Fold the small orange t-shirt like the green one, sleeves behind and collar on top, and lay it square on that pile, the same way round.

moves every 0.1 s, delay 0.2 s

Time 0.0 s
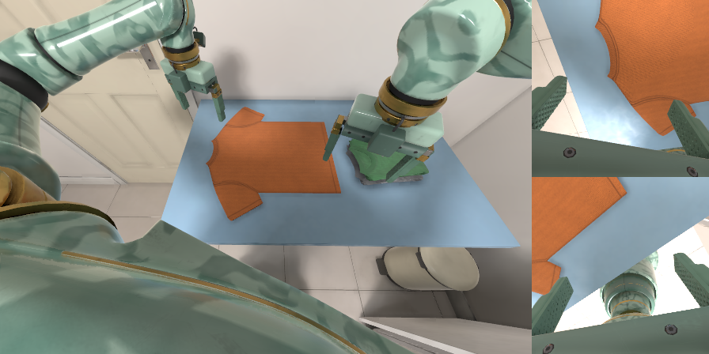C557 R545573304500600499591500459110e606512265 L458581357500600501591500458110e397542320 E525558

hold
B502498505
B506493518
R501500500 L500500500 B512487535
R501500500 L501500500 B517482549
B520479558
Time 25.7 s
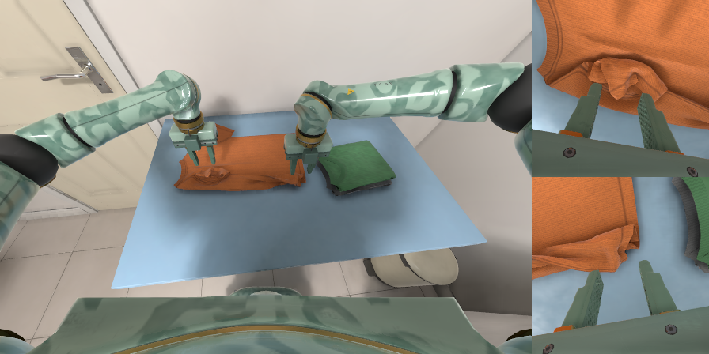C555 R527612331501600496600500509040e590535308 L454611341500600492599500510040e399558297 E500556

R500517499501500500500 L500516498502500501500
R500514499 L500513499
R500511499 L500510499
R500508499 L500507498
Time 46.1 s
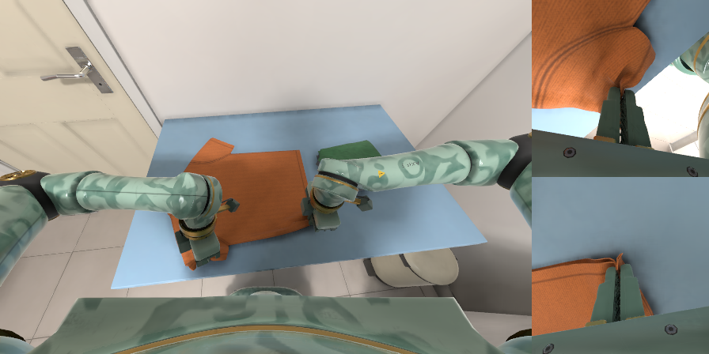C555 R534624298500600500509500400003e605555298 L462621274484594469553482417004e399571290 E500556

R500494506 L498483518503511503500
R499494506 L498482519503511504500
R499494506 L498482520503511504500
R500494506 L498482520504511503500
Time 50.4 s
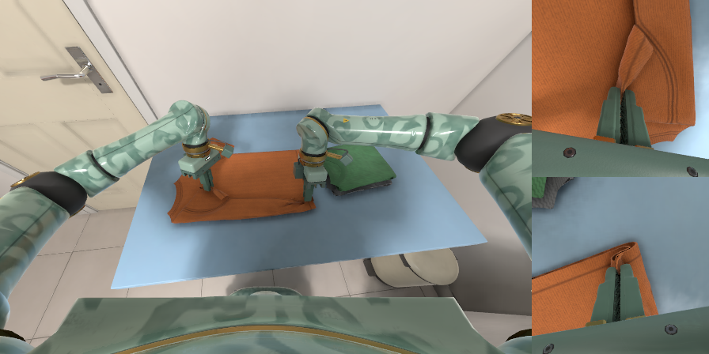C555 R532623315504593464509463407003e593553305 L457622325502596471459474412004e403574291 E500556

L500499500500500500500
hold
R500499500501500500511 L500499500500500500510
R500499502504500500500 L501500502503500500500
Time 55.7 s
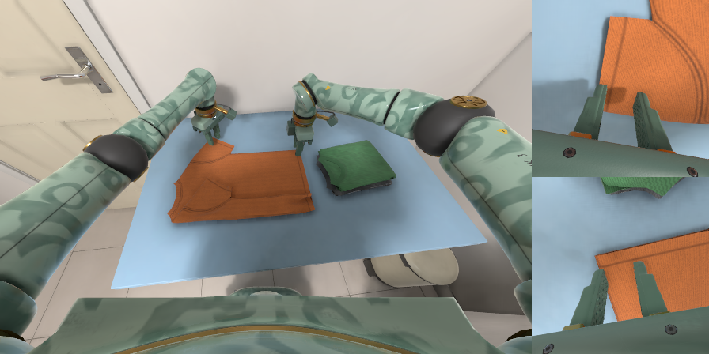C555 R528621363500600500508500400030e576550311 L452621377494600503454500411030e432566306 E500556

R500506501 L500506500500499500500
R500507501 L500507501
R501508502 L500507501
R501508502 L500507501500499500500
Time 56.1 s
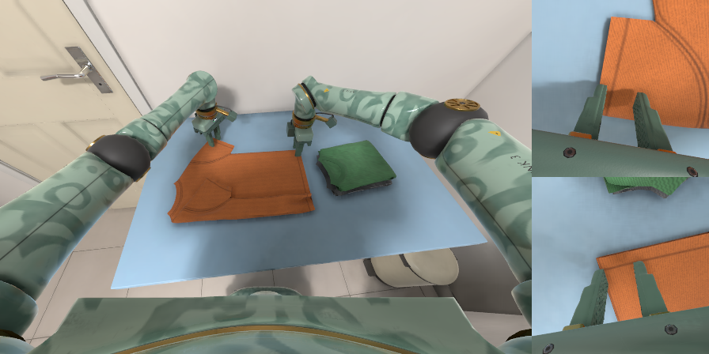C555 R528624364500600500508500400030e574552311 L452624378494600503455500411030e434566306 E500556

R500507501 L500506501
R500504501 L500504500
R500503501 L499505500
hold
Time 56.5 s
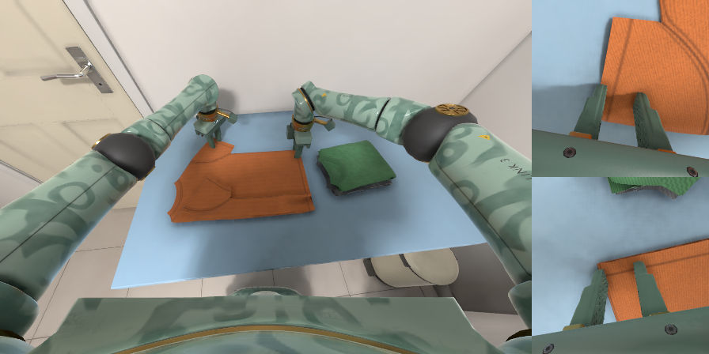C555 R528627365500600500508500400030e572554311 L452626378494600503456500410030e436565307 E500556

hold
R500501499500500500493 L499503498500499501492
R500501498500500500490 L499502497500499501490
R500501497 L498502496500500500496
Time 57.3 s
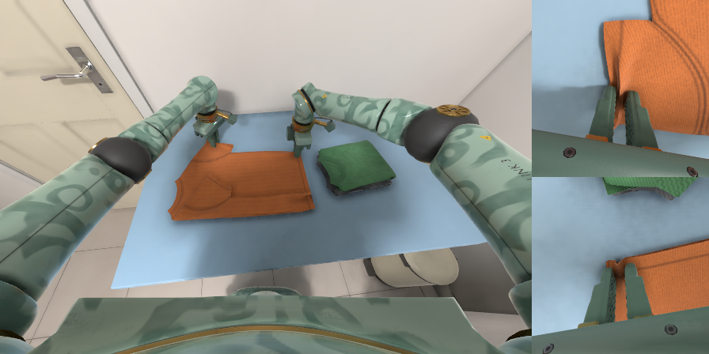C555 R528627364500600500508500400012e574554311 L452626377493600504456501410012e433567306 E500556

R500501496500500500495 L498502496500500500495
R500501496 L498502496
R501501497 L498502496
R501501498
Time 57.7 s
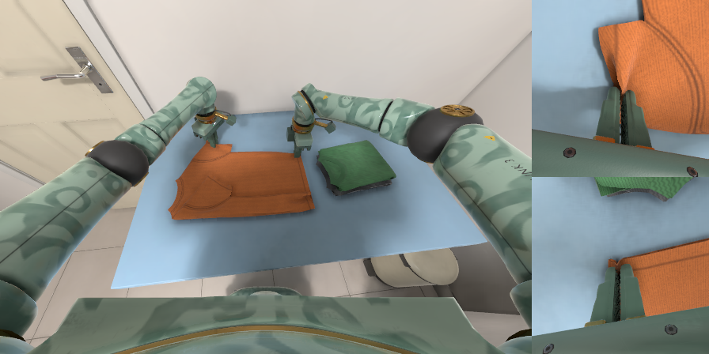C555 R528627363500600500508500400004e575553310 L451626376494600504456501410004e432568305 E500556

hold
hold
R500499498 L500498496500498501500
R500497497 L501493492501496503500
R501495496501500500500 L501489489502495504500
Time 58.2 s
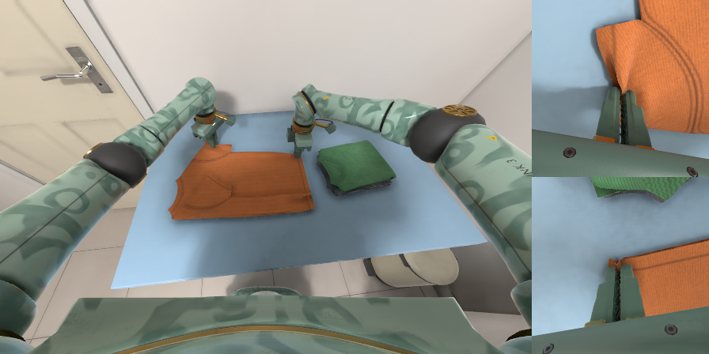C555 R528627362500600500508500400004e576553310 L451626376494600504456501410004e431569305 E500556

R501493495 L501486488502494504500
R500492495501500500500 L501484486503493504500
R500491495501500500500 L502483484503492505500
R500491494501500500500 L502481483503491505500
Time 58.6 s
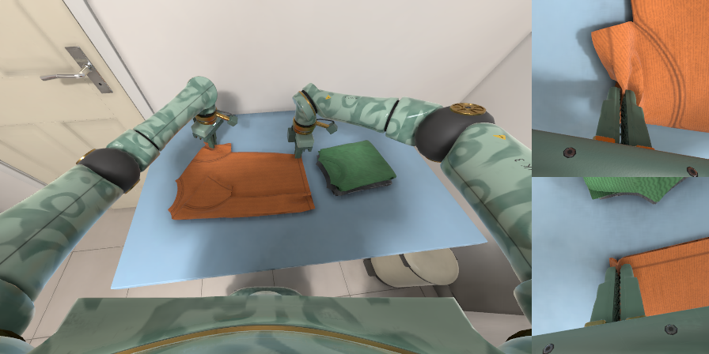C555 R528625361500600501508501400004e578552310 L451622372488599506463501407004e426571303 E500556

R501491493501500500500 L502480482503490506500
R501492493502500500500 L503480481503490506500
R500492493 L503480481503489506500
R500492493501500500500 L502481481502489505500
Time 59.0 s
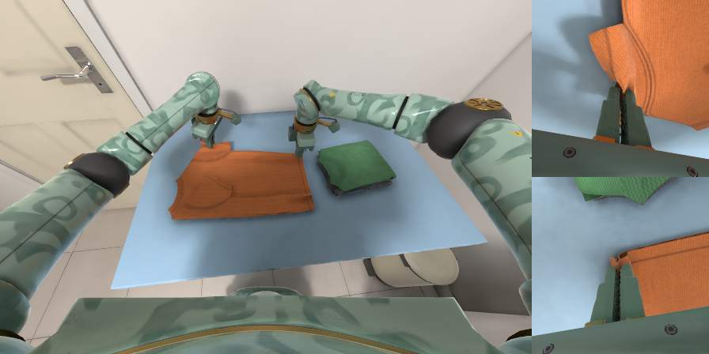C555 R529622358500600503508503400004e581550309 L452614364479597510475504403004e421572301 E500556

R500493493502500501500 L502482481501489504500e489475506
R501494493e509501497 L502483481501490504500e488468508
R501495493502500500500 L501484482501490504500e490467508
R501496493 L501487484501491504500e493469507
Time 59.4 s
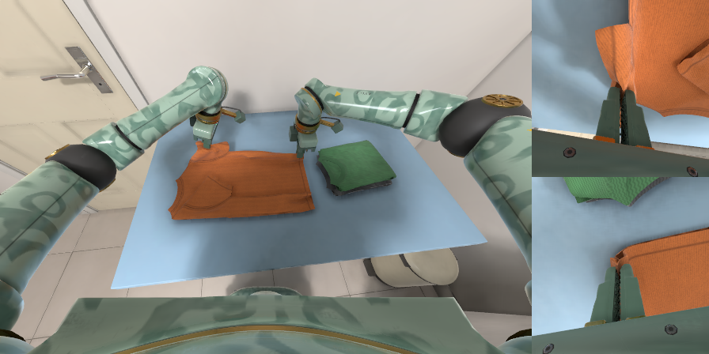C555 R529619355500600506508506401004e585548309 L453606356470595510490507401004e416566302 E500556

R501496495501500500500 L501488486501492503500e496471505
R500497495501500500500 L501489488501493502500
R500498496 L501491490500494502500
R500499496502500500500 L500498491501495500500
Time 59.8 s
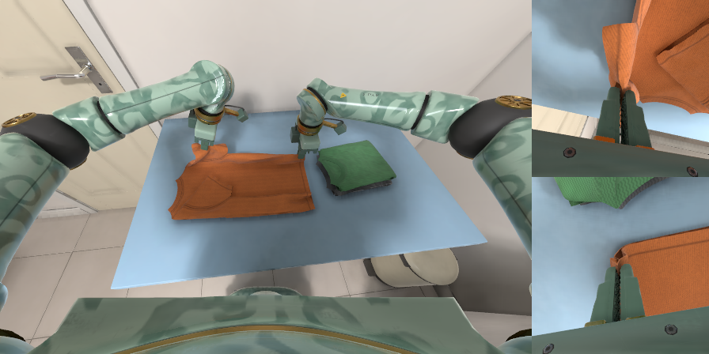C555 R529617353499600508508508401004e588548308 L454600349464593508503510401004e413552305 E500556

R500500497 L500504493502496498500
R500501497503500500500 L501507491502496497500
R500502496504500501500 L501508490502495496500
R500503495504500501500 L501510488503494495500
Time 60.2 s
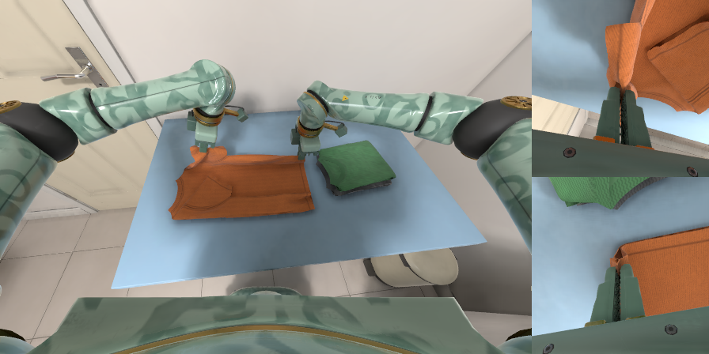C555 R529617351499600510508510401004e590548307 L454599346463593507511512401004e411549305 E500556

R500502495504500500500 L501511487504494495500
R501503495505500500500 L501512486504493495500
R501503494505500501500 L501513485504493494500
R501503494505500501500 L501513484505492494500
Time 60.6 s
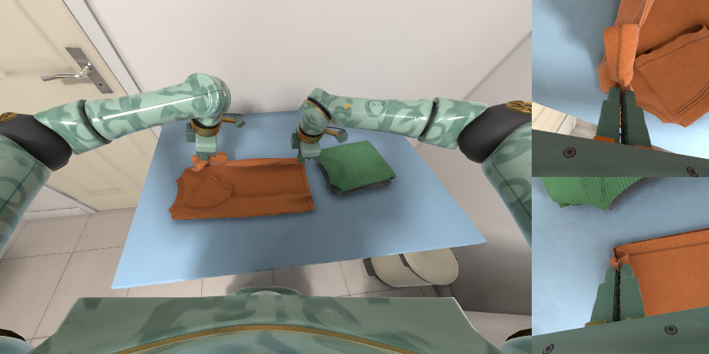C555 R529618350499599516508516402004e592549306 L454604341468594509520516403004e407553302 E500556

R501503493505500500500 L501513484505492493500
R500504493505500500500 L501513484505493492500
R500504494505500500500 L501513484506493492500e485518484
R500504494505500500500 L502512484507494492500e486522482
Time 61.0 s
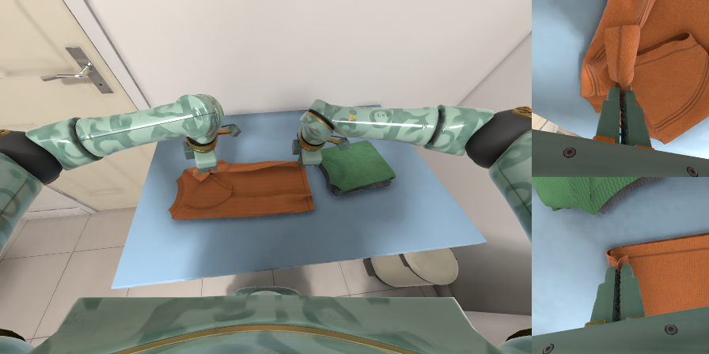C555 R530620347498597523508523403004e595550304 L455610335476596513532520408004e401558298 E500556

R501503493505500501500 L502511485507494492500e486520481
R501503493504500501500 L501510486506494492500
R500503494504500500500 L501510487506495493500
R500503495504500500500 L501509488505496494500
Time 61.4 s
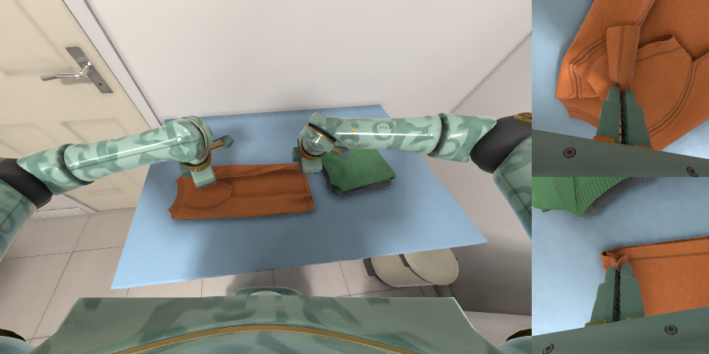C555 R530621344497595531507531405004e598552302 L456616327488597522545525414004e394567288 E500556

R500502496503500500500 L500508490505496494500
R500501497502500500500 L500506491504497495500
R500501497502500500500 L501504492503497496500
R501501498 L500502496
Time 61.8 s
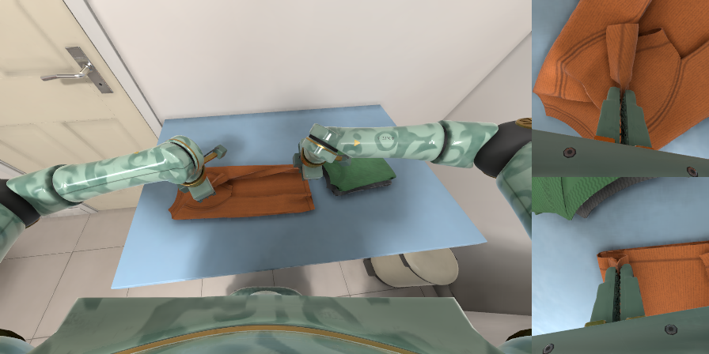C555 R530623342497593536507536407004e599553302 L456620322495596529553527419004e389571282 E500556

hold
hold
hold
hold
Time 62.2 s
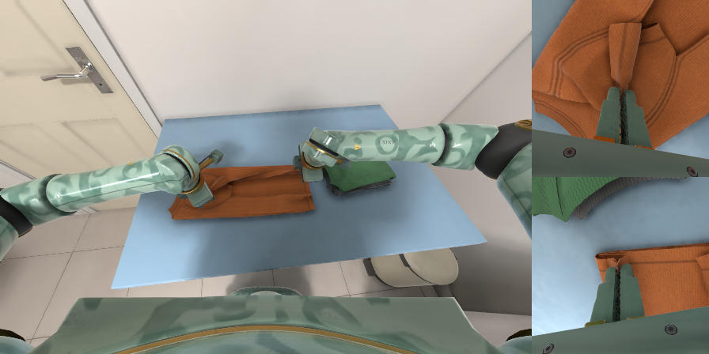C555 R530623342497593537507537407004e599554302 L456621321497595531555527421004e389571281 E500556

L502500497
L503500496500499500500
L504500494500498500500
L505499494500498499500
L504499494
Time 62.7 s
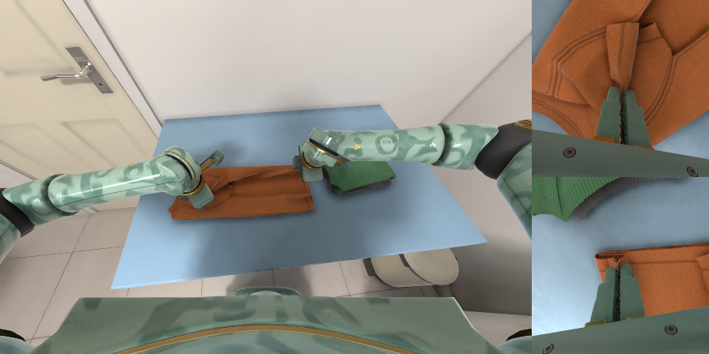C555 R530623342497593537507537407004e599554302 L457621320497595531556527422004e389572281 E500556

R500499499500500500511 L503500495500499500510
R500499497496500500500 L503500495497499500500
R500499495492500500516 L504499495493499499510
R500499494490500499500 L504500495491500499500
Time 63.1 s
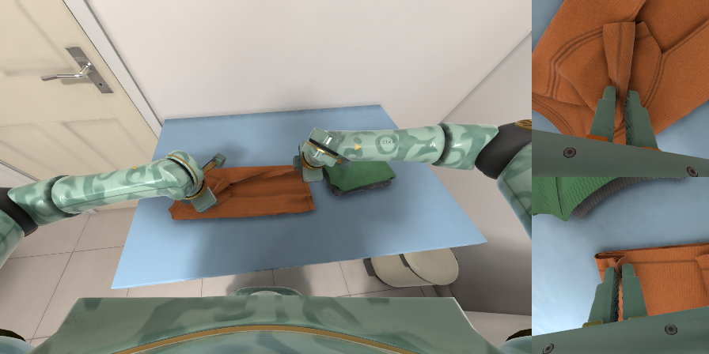C555 R530623341497593536507536407014e600554302 L459621318497595530557526422014e390572282 E500556

R501500494488500499506 L503501495490500499506
R501501494487500499500 L503500495490500499500
R501501493488500499500 L504500494490500499500
R501501491489500499500 L505501492491500499500
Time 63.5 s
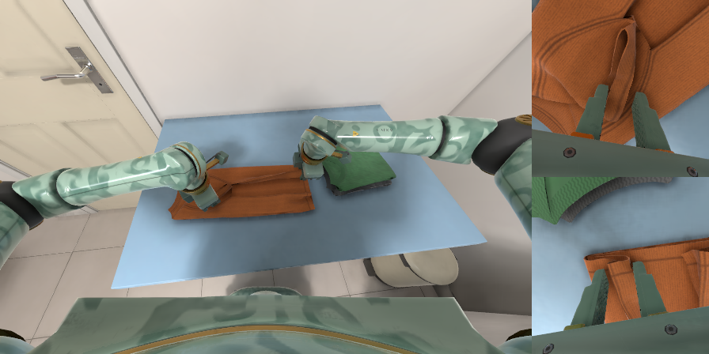C555 R531623339498598520508520402028e598552303 L460621316498599517558515420028e392571284 E500556

R501502489490500499500 L506501491492500499500
R501501488492500499500 L507501491493500499500
R501501488494500499500 L506501491495500500500
R501501488 L506501490
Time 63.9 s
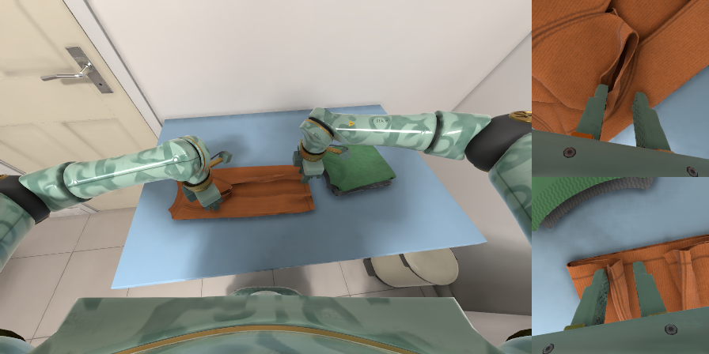C555 R531624335500600504508504400028e596552304 L462622312500600503558503419028e394570286 E500556

R501501488 L507501490
R501500488 L507500490
R501500490 L506500491
R500500493 L503500494
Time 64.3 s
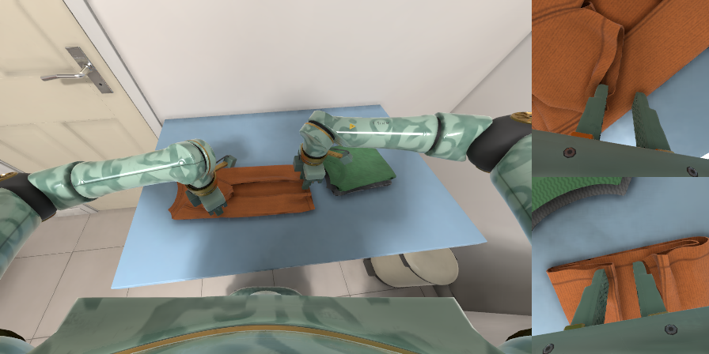C555 R531624330501600500508500400028e596552304 L465623308500600500558500419028e396571288 E500556

hold
hold
R500499500
hold
L500499500
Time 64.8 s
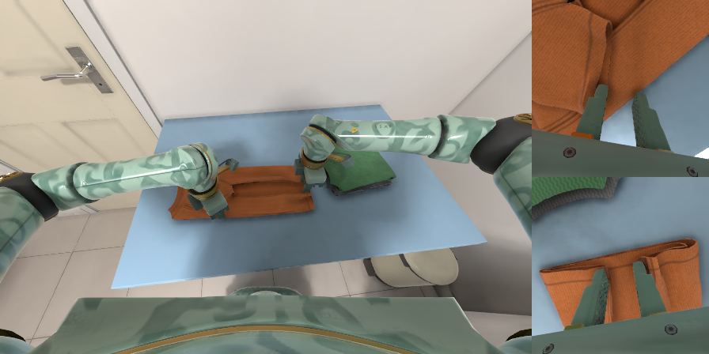C555 R532624328501600500508500400028e597552303 L467623306500600500558500419028e396571288 E500556

R500496500500496500500 L501496500500498500500
R500492500500491500500 L502493499501497500500
R500490501500489500500 L502491499501496500500
R500490501500489500500 L502490499501495500500
R500491502500489500500 L504491499501495500500
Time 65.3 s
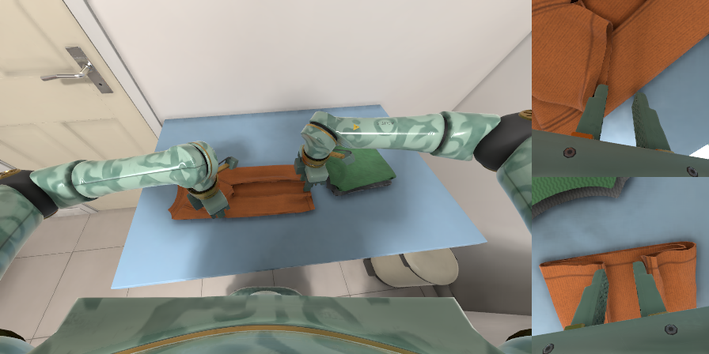C555 R532622328500600500519500402028e598550303 L467620306500600501561501421028e396569290 E500556

R500491502499488500500 L505491499501495500500
R500493503499487500500 L505491499501495500500
R499494504500486500508 L506492499502494500508
R499495506500484500500 L508493499503492499500
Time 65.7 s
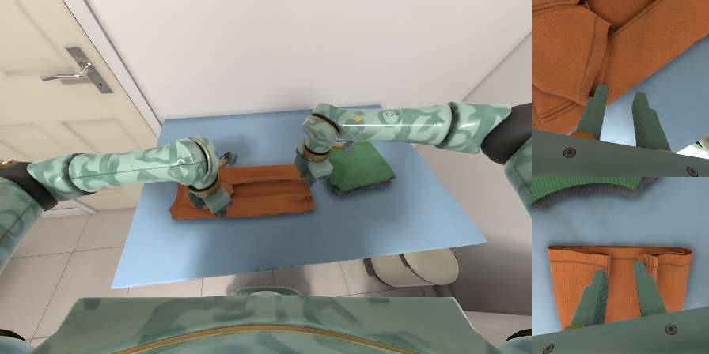C555 R532618329500600500537500407028e597546304 L469616306500600503567502426028e398566292 E500556

R499495509499483500500 L511493499503490499500
R498495512498483500500 L514492500503488499500
R498496513498483500500 L516493501504488499500
R498496515499482500500 L519493501504488499500e519498512
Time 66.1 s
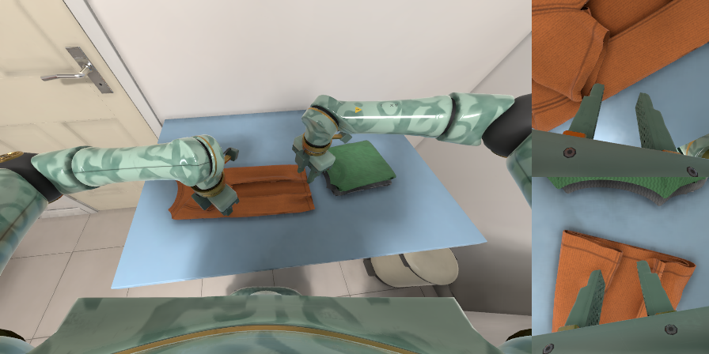C555 R531616332500600499556499417036e596544305 L473614306500600507576504435036e400565294 E500556

R498496515499482501500 L522494502504488499500
R498497515499482501500 L524495502504487499500
R498498514499482500500 L525495502504487499500
R498498511499482500500 L525496503504488499500
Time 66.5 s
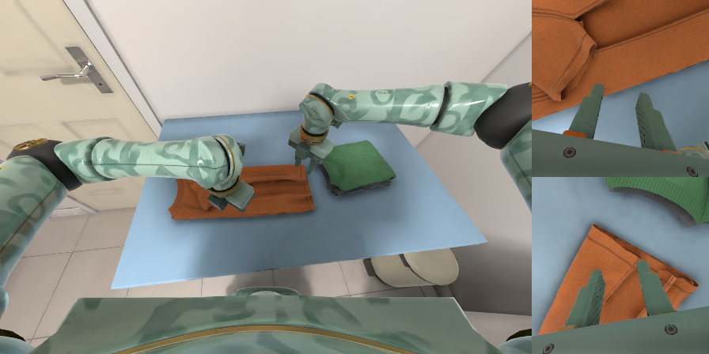C555 R530615339500600496577498436036e592541307 L482611307499599513587507451036e408563300 E500556

R498498507499482500500 L525497502504488499500
R499499504499484500500 L526499502504489498500
R499500502500485500500 L526500502503490498500e526501505
R499502501500486501500 L526502502503491498500
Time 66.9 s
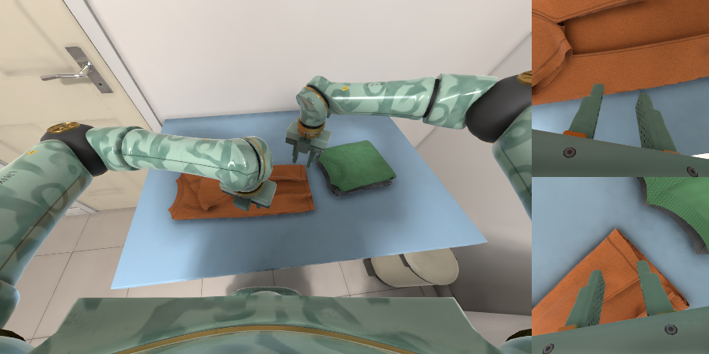C555 R529614343501600495592497462036e587539309 L494610308498598520595508471036e424559307 E500556

R500503500500487501500 L527503502503491497500
R500504500500488501500 L528504502502491497500
R499503501500488500500 L528504502502492498500
R499503501500488500500 L527505502503492498500
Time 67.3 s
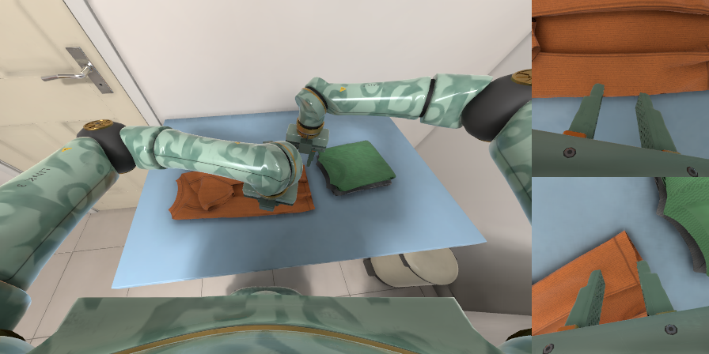C555 R529616344501600495598498479036e587540309 L505611309498597523599506484036e433560308 E500556

R500503500500488501500 L526505502503492498500e526507498
R500503499500488501500 L526506502502493498500
R500502500500489500500 L526507503502493498500
R499501500500491500500 L524506503502494498500
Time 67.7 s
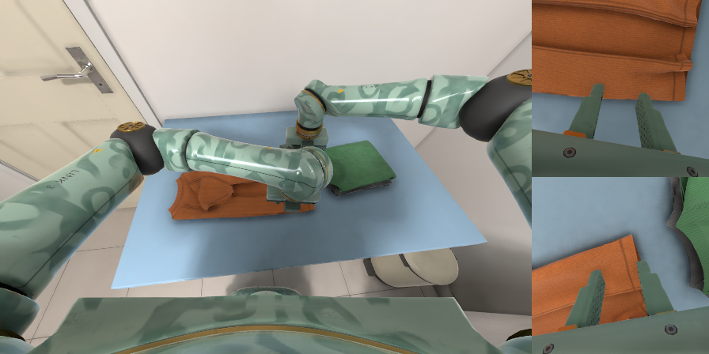C555 R529617344501600495600499497036e586540309 L517613311497597526600504496036e445561308 E500556

R499500499500494500500 L523506502502494498500
R500499499500497500500 L522507502502494498500
L519506502502495498500
L511503501
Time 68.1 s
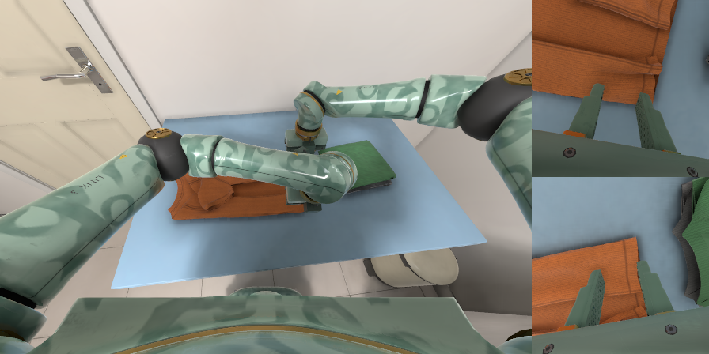C555 R528618344501600495600499510036e585540309 L527616312497596528600502507036e456563306 E500556

hold
hold
R500500500
L500500499
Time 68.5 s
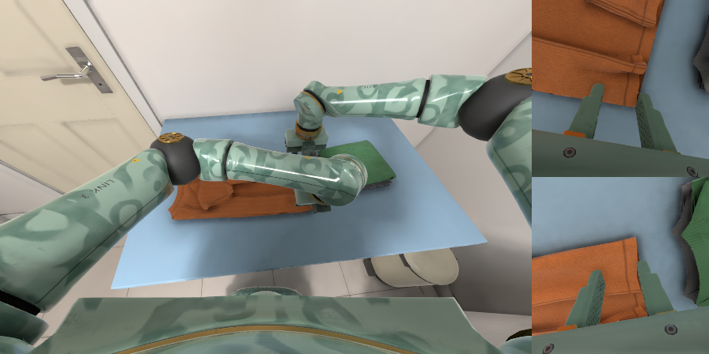C555 R528618344501600495600499510036e586539309 L531618313497596529600500510036e461564305 E500556

R500501500 L500501499
R500503499 L500502499
R500505499 L500504500
R500507499 L500506500
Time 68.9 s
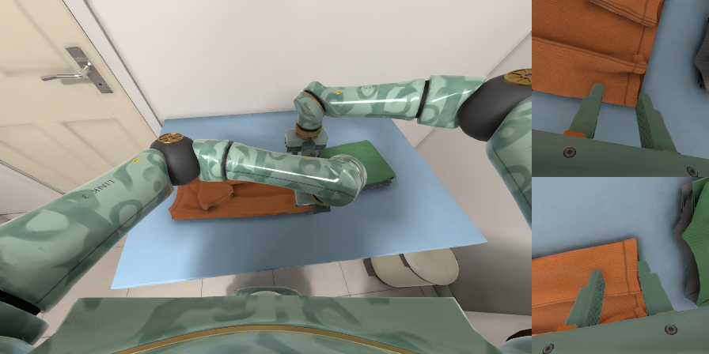C555 R529618344501600495600499510036e585540309 L531618313497596529600500510036e461564305 E500556

R500509500 L500508501
R501510500 L500509501
R501510500 L500509500
R500509499 L501509500
